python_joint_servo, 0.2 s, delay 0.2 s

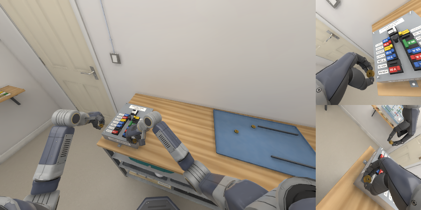R joints -17 32 -21 81 35 -81 -36, 437 120 81, 0 0 -100, 20 98 0, 15, tips 10 31 123, 24 58 124, 5 63 125, -10 43 56, -22 42 51. L joints 63 40 -56 101 34 -83 6, 515 325 144, 0 0 -100, -100 1 0, 17, tips 14 -31 124, 24 -63 125, 6 -63 126, -10 -43 56, -22 -42 51. Torso joints 655. Base. Head -3 43. Camera 115 -3 672, 73 -4 -68, -5 -100 0
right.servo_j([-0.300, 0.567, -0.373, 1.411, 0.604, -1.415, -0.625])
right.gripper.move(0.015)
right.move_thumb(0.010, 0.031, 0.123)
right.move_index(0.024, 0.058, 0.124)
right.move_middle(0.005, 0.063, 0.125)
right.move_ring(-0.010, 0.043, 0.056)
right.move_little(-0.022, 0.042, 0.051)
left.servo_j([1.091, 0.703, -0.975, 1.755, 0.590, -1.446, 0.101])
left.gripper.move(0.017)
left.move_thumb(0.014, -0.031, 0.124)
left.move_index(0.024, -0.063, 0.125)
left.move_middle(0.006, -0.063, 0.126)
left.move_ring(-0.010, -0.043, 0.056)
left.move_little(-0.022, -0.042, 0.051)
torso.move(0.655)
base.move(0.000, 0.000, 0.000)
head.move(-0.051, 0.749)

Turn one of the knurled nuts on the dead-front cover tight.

right.servo_j([-0.297, 0.566, -0.372, 1.414, 0.607, -1.421, -0.627])
right.gripper.move(0.000)
right.move_thumb(0.025, 0.064, 0.109)
right.move_index(0.021, 0.044, 0.118)
right.move_middle(0.005, 0.044, 0.116)
right.move_ring(-0.011, 0.043, 0.055)
right.move_little(-0.021, 0.042, 0.051)
left.servo_j([1.090, 0.703, -0.977, 1.759, 0.587, -1.449, 0.106])
left.gripper.move(0.002)
left.move_thumb(0.015, -0.042, 0.121)
left.move_index(0.023, -0.056, 0.123)
left.move_middle(0.006, -0.057, 0.124)
left.move_ring(-0.010, -0.042, 0.056)
base.move(0.000, 0.000, 0.001)
